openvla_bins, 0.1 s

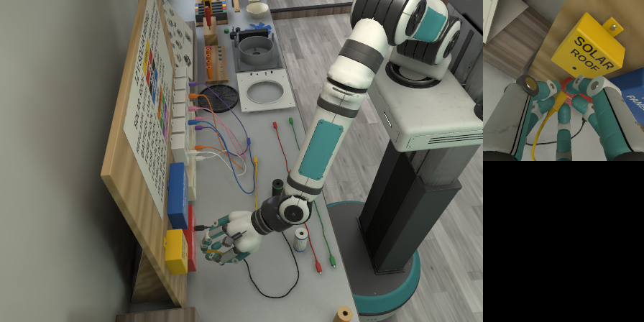R -72 217 869, -75 49 44, 9 -58 81, 23, tips 0 -19 147, 18 -6 147, 11 15 147, -11 17 147, -19 -7 147. Base. Camera 1059, -5 -65 -76

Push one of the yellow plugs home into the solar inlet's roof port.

128 128 128 128 128 129 33 128 128 128 128 128 128 128 128 128 128 128 128 128 128 128 128 128 128
